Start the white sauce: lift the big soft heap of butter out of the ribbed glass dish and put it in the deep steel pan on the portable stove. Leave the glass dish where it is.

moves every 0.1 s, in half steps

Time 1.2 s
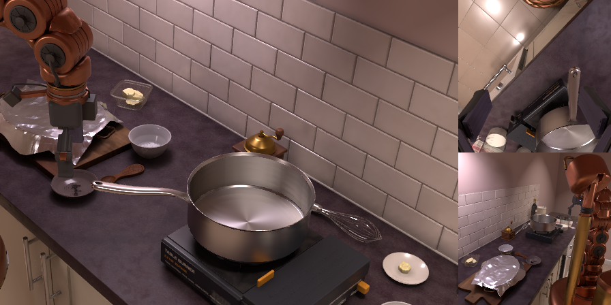C535 R447689513500600500499500600096e391631526

hold
R500504510
R500506529
R502512557502502500500
R503516583504504501500
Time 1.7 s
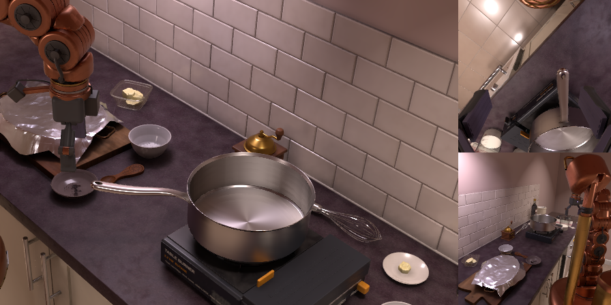C535 R447691521500600501500499600096e390631530

R502522606509508502500
R503526620513512503496
R500528627517516505500
R501528631520520506491
R501528631522522506500
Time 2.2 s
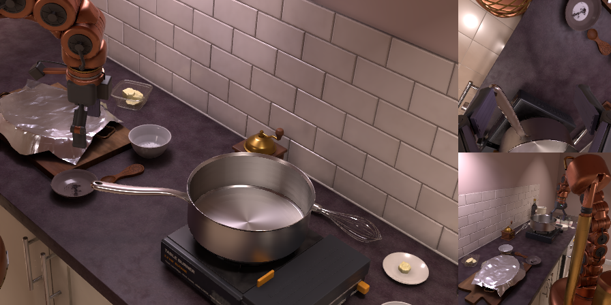C535 R447698550497599511512489599088e391634542

R503528630524526507495
R501528629524528509500
R501532629523530513495
R501532631523530513500
R503532630523532513495
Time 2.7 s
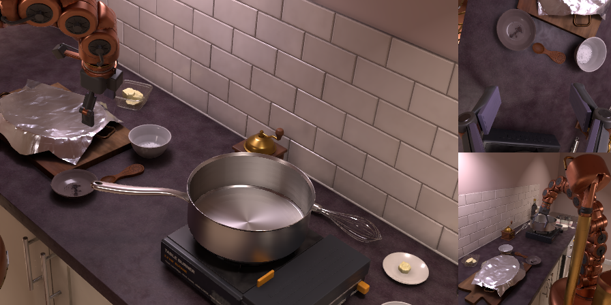C535 R448707588492594533541473587078e395638553

R501532629520532516500
R503534628518532517494
R502536626514532516500
R502536626510532516494
R502538626505532515500
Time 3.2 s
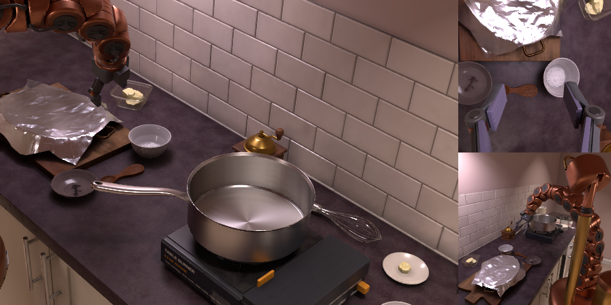C535 R448717622489589545568474568066e402646568

R502542626501530514495
R502538624501528512500
R504540624501526512497
R502544624501524512500
R502544626502522510500
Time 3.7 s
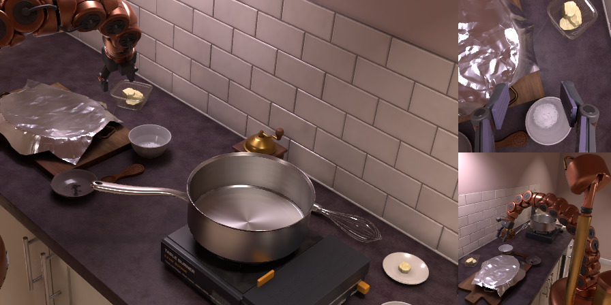C535 R448728655489589545585485551060e409658588

R503544620502520508500
R503542612501516506500
R503540604503512504500
R502540598503508504500
R501536594503506504500e546560552
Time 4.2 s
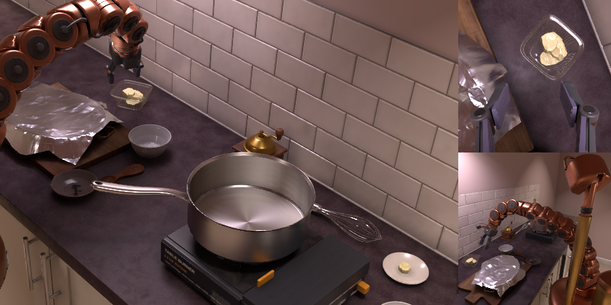C535 R449739683490589545591490541060e421674604

R502536587e539554557
R502534579
R505528560
R502520540
R501508522
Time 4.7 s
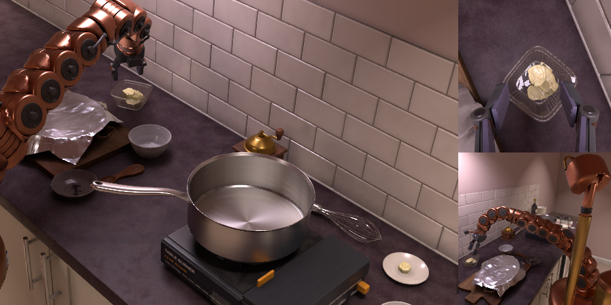C535 R449746699489588545591490540060e430689617

hold
hold
R502498500
R502500500500500500492
R507512503
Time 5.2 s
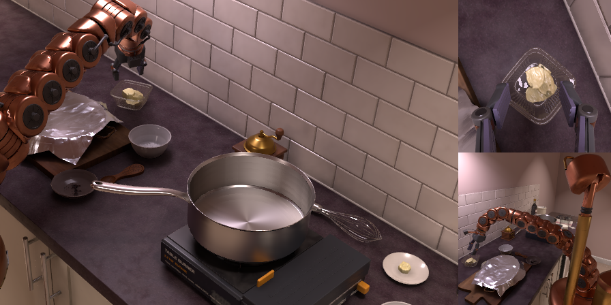C535 R449747700490588546591490540055e430690617

R515530505
R520548508502500500500
R521558510502498500500
R512556508
R501548506
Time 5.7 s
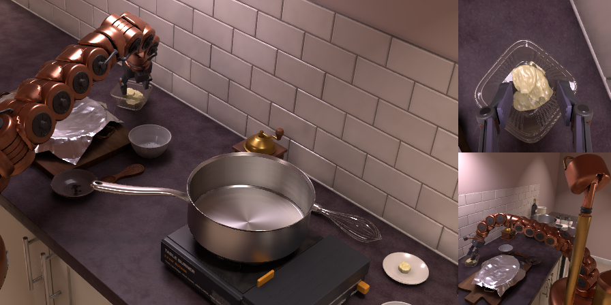C535 R454760702489588546591490541052e434699620

R495532503
R496526503
R496522501
R496520501500500500484
R498512500
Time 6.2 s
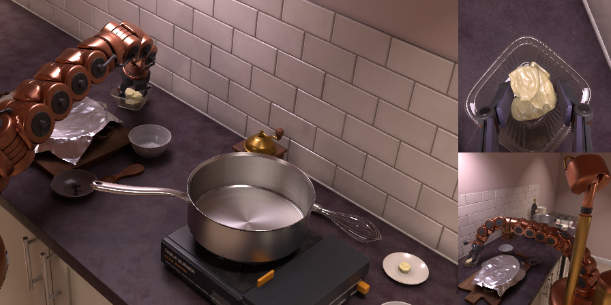C535 R452766703489588547591489541052e433701621

hold
R500502500
hold
hold
hold
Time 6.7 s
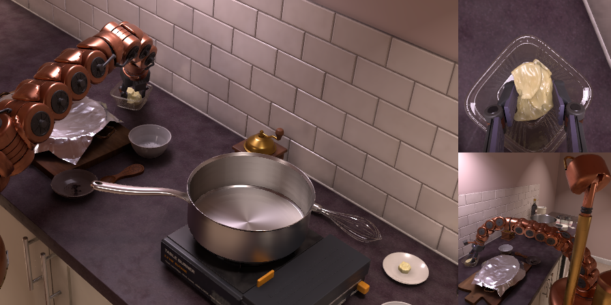C535 R452766703490588547590489541040e433701620

hold
hold
R500488498
R500472498
R499446496e500478492
